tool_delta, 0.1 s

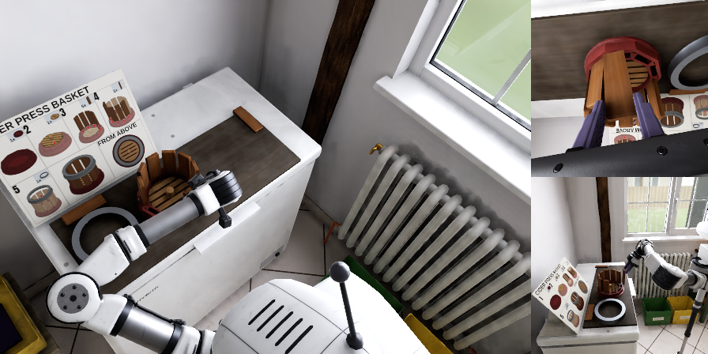R -85 994 627, -36 82 44, -65 11 -75, 37. Base. Camera 1167, 9 82 57, 99 -11 0

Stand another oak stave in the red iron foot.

R500508501500502513489 B500500500
